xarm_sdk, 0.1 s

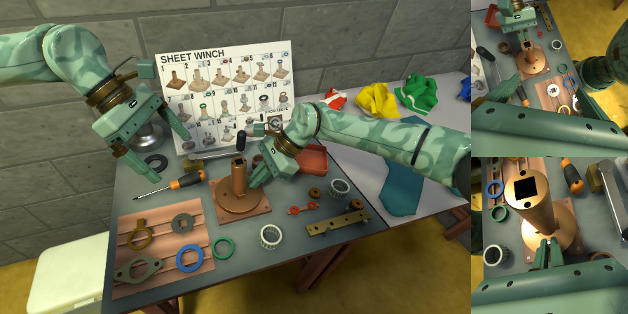R 544 -4 833, -21 53 -82, 93 38 0, 7. L 470 164 995, -9 -56 -82, -98 17 -1, 110. Base. Head 6 46. Camera 180 8 1295, 70 7 -72, 10 -100 0
right.set_servo_cartesian([544.1, -3.8, 832.6, 179.9, -34.8, 112.1])
right.set_gripper_position(52)
left.set_servo_cartesian([470.0, 163.8, 995.0, -179.2, -34.8, -100.5])
left.set_gripper_position(850)
base.move(0.0, 0.0, 0.0)
head.move(5.7, 45.7)

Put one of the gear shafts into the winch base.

right.set_servo_cartesian([543.9, -3.7, 832.0, 180.0, -34.7, 112.1])
right.set_gripper_position(130)
left.set_servo_cartesian([470.1, 163.9, 994.9, -179.2, -34.8, -100.5])
head.move(5.8, 45.7)
